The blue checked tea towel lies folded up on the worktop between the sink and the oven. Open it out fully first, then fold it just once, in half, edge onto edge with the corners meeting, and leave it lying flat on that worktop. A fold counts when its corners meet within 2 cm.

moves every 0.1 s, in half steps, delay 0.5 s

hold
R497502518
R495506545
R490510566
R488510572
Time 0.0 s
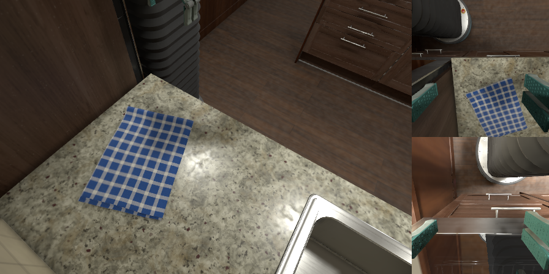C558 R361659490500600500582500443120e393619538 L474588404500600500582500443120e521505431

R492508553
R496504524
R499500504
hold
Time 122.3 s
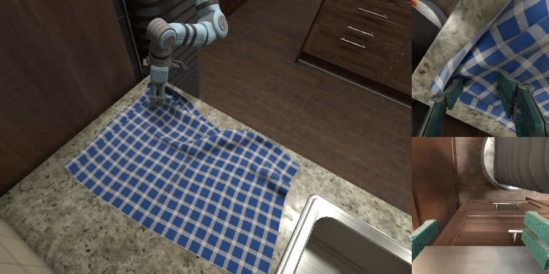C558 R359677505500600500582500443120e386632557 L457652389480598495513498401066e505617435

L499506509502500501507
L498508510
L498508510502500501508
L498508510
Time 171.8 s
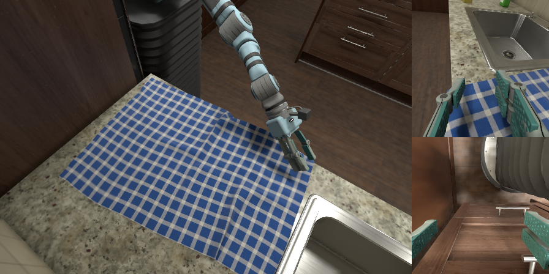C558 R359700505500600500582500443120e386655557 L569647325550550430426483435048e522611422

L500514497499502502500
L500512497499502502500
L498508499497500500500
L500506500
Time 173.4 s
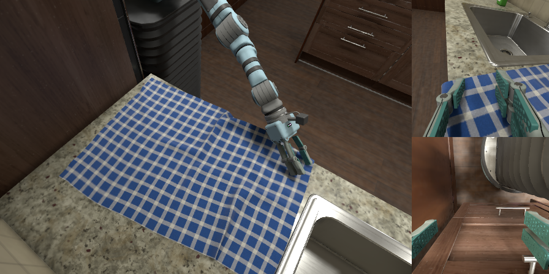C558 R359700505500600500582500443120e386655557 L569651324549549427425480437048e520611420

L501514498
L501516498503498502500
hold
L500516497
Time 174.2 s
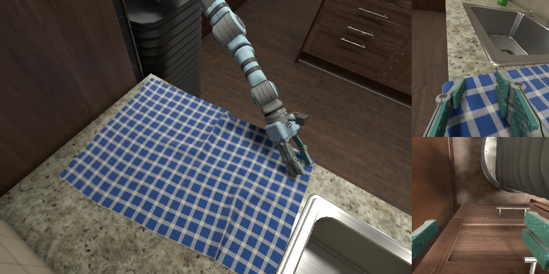C558 R358700505500600500582500443120e386655557 L569651324550549429425482436048e516610418

L500516497501502506490
L498516499500502507500
L500516500498500506490
L500518500497500508500
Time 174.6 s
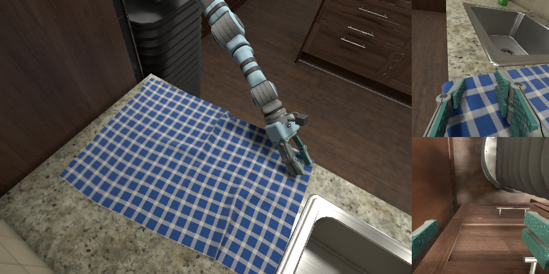C558 R358700505500600500582500443120e386655557 L569651324550549429426482436048e516609417

L503518500499500509492
L503518500499500509500
L502518501499500509492
L502518501496500509500
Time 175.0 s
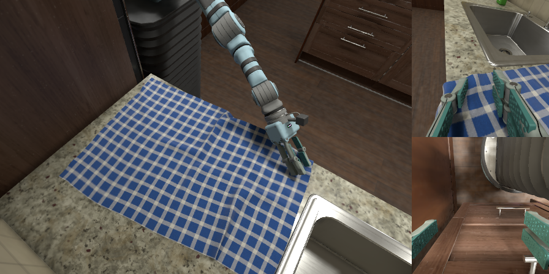C558 R358700505500600500582500443120e386655557 L568651323547549427426478437032e518610419

L504518501495498511492
L504518501492500514500
L506520502491500516493
L506518502490500518494
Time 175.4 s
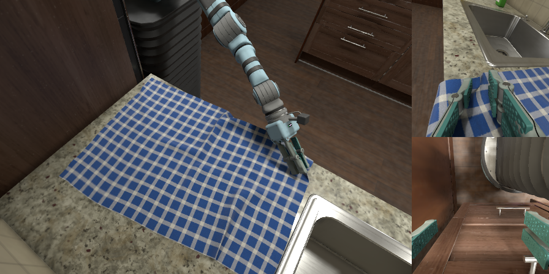C558 R358700505500600500582499443120e386655557 L568651323545548424427471438023e519611420

L506520502493500517500
L504520501498500510500
L503518500
L501518498
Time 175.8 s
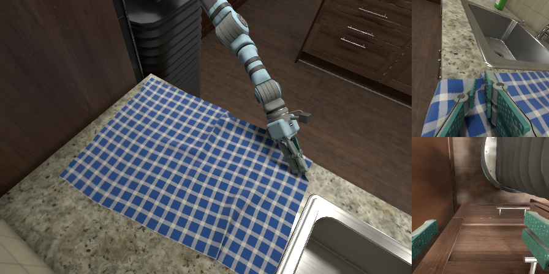C558 R358700505500600500582499443120e386655557 L568651323540545421430460441011e521611421

hold
hold
L503518500
hold
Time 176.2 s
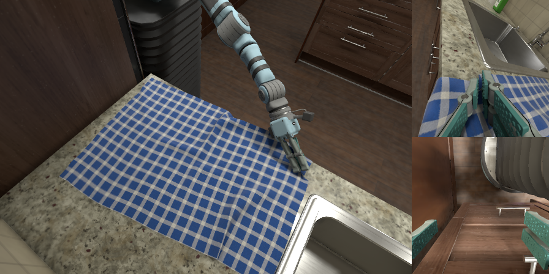C558 R358700505500600500582500443120e386655557 L569651323536543417434449445005e521611421

L501508498508500499500
L500488500514498498500
L493462503522496496500
L483438507527496492495
L469424513531496490500
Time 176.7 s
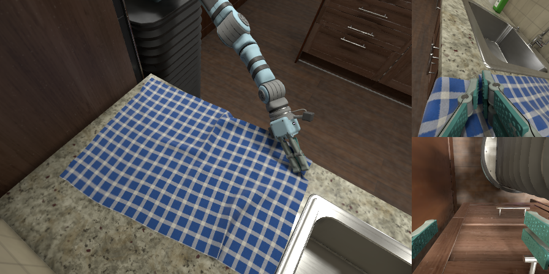C558 R358700505500600500582499443120e386655557 L568651323536543417434450445005e521611421

L468434514526498491500
L483466507513498495500
hold
L501502498502500501500
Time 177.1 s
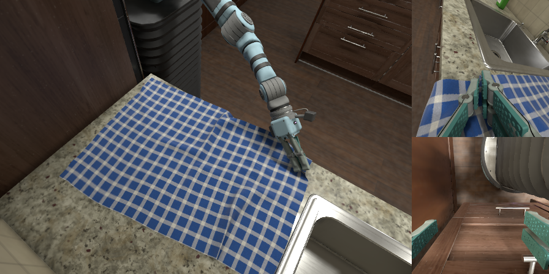C558 R359700504500600500582500443120e386655557 L568647323539551423434458438003e526608424

hold
hold
L507512497499502487540
L515526493500504476540
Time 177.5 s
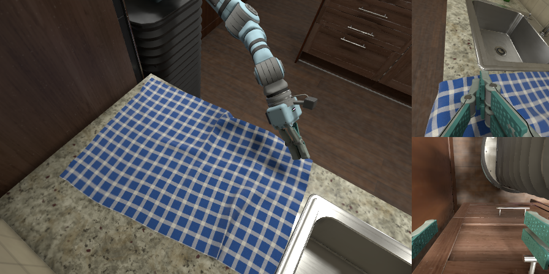C558 R359700505500600500582500443120e386655557 L563636325543559432433471432000e526605423

L517534490499506470540
L516534491498506472540
L508530496500502483538
L501526498500500493500
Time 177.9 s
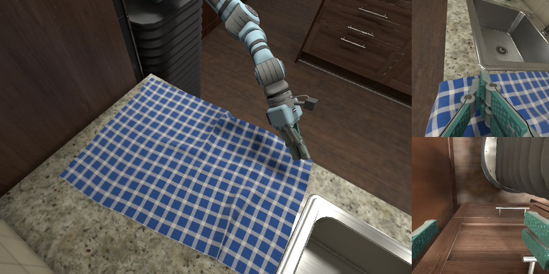C558 R359700505500600500582500443120e386655557 L563637325543559432433471432000e526606423

L497520500
L499514502
L500510500
L500504500
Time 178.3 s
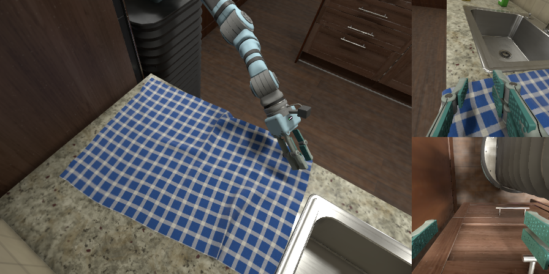C558 R359700505500600500582500443120e386655557 L567644323551550430426485434055e521610421

hold
hold
L501504498
L501510498
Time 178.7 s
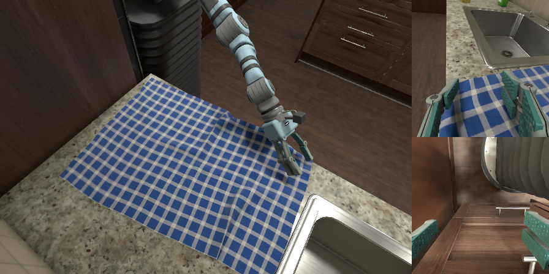C558 R359700505500600500582500443120e386655557 L567648323552549430426486434066e519612420

L501514498
L501514498
L501512498
L500508500
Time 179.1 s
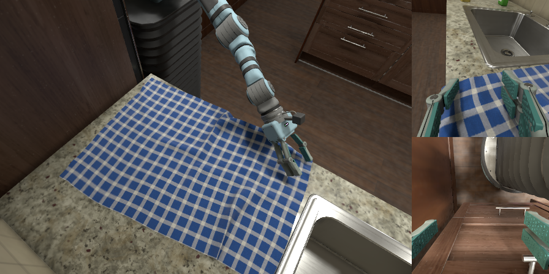C558 R359700505500600500582500443120e386655557 L567648323552549430426486434066e519611420

L499504502
hold
hold
hold
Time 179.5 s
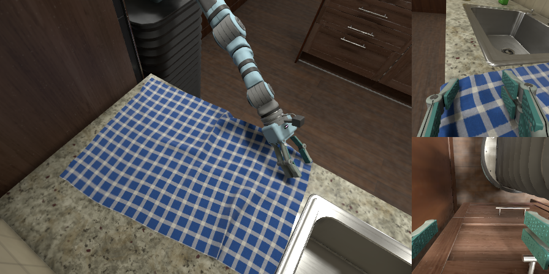C558 R359700505500600500582500443120e386655557 L567651323552550430426486434066e516611418

L502506501
hold
L500506500500500503500
hold
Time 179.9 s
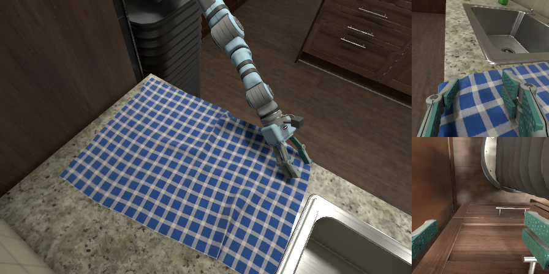C558 R359700505500600500582500443120e386655557 L567651323552549430426485434066e516611418

hold
L501506498501500498500
hold
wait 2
L502506501500500503500
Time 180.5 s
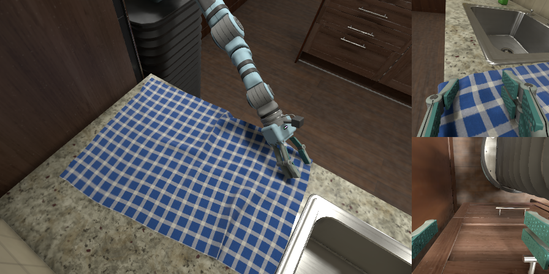C558 R359700505500600500582500443120e386655557 L567651323552549430426485435066e516611418

hold
hold
hold
L500506500500500503493
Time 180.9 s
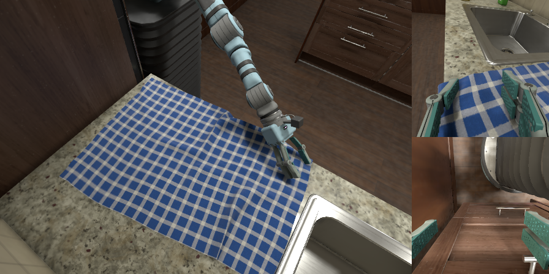C558 R359700505500600500582500443120e386655557 L567651323552549430426485435066e515611417

L500506497
L500508497499500504490
L500508497499500504500
L501508498499498504492
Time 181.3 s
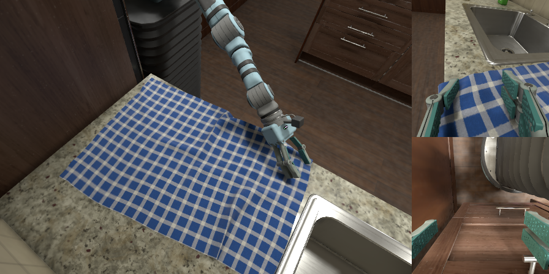C558 R359700505500600500582500443120e386655557 L567651323552549430426485435066e516611418

L501508498499498504500
L501510498499500504493
L501510498498500503500
L502510501498500503493
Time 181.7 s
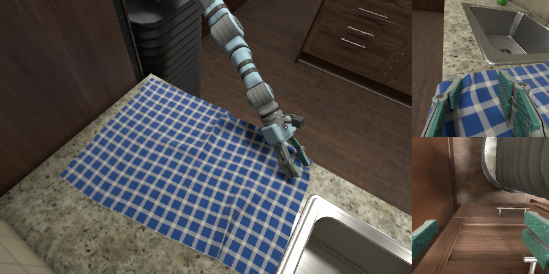C558 R359700505500600500582500443120e386655557 L567651322550549429426482435055e515610417

L503510500499500504500
L503510500498500506493
L501510498498500506500
L503510500498498506492
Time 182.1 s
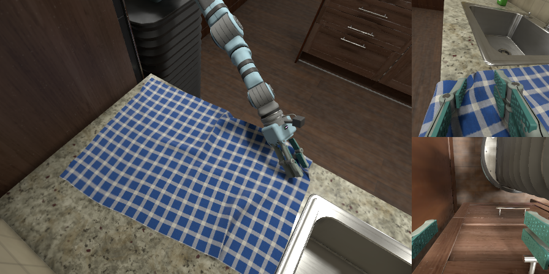C558 R358700505500600500582500443120e386655557 L566651322549548428427478436042e515610417

L503510500497498508500
L504512501494500508493
L504512501493500510500
L503512502492500514493
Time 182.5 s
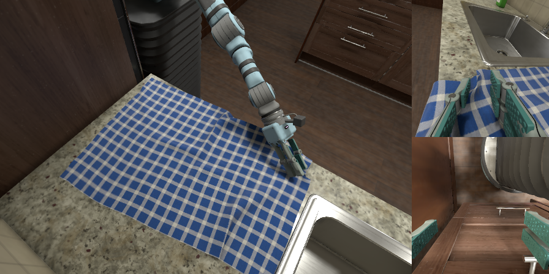C558 R359700505500600500582500443120e386655557 L566651322547548426427473437031e516611418

L504512501490500515500
L504514501490500515493
L504514501490500515494
L504514501494500513500
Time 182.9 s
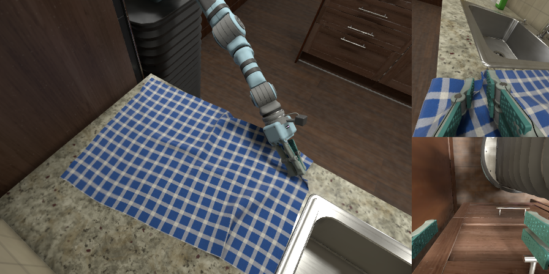C558 R358700505500600500582500443120e386655557 L566651321544546423429465438019e517611419

L503514500
hold
hold
hold
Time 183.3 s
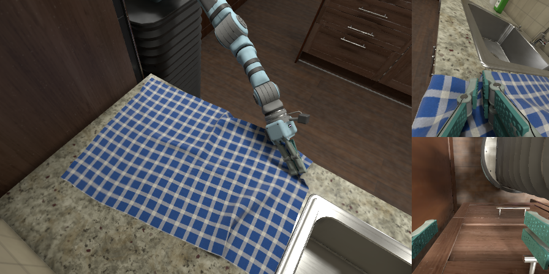C558 R358700505500600500582500443120e386655557 L566651321539543418434451443005e519612420

hold
hold
hold
hold
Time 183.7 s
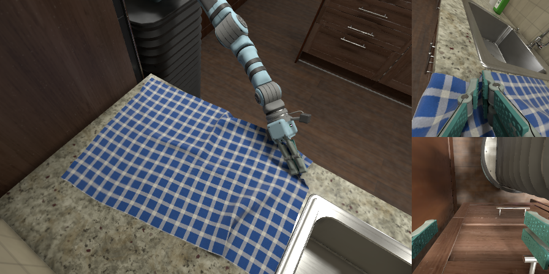C558 R359700505500600500582500443120e386655557 L566651321538543418435449444005e519611420

L501512498
L501510498
L501508498502498501495
hold
hold
L500508500503500500500
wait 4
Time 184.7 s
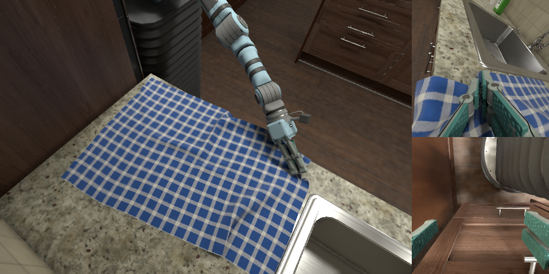C558 R359700505500600500582500443120e386655557 L566651321538542418436448444002e520612421

hold
L499482502513500499500
L495454504524500497500
L484432509528498495500
L472424515529498493500
L463418521531498490500
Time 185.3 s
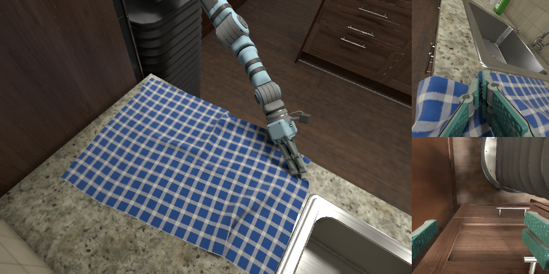C558 R359700505500600500582500443120e386655557 L566651321538542418436448443002e520612421

L458418522532496488500
L451418524529496486500
L450422526525498486500
L466448520
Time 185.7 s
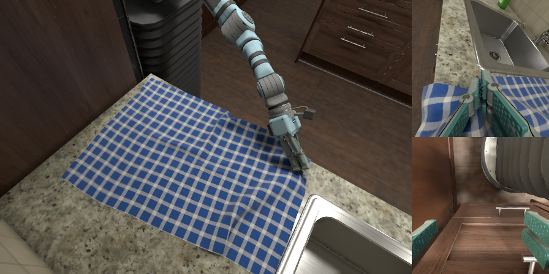C558 R359700505500600500582500443120e386655557 L564639323541556428435462434002e526607423

L487480508505500496500
L499498502
hold
hold
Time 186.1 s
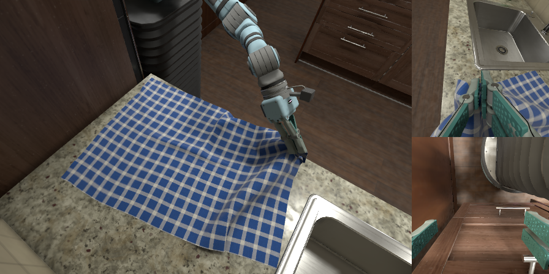C558 R359700505500600500582500443120e386655557 L555624327547564439434480428002e523602419

hold
hold
hold
hold
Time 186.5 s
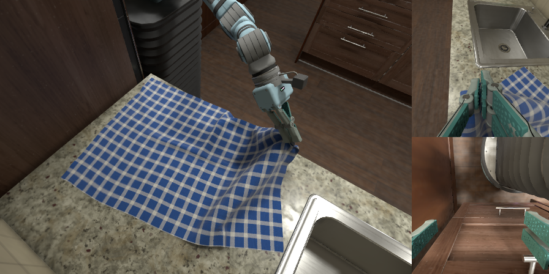C558 R359700505500600500582500443120e386655557 L552620329549565442433485427002e522602419

hold
hold
hold
hold
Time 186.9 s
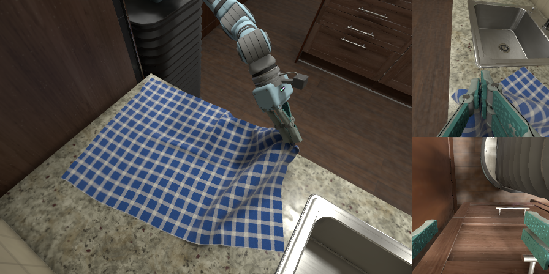C558 R359700505500600500582500443120e386655557 L552620329549565442433485427002e522602419

hold
hold
hold
hold
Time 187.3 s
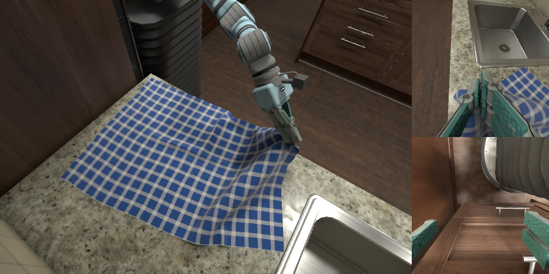C558 R359700505500600500582500443120e386655557 L552620329549565442433485427002e522602419

hold
hold
hold
hold
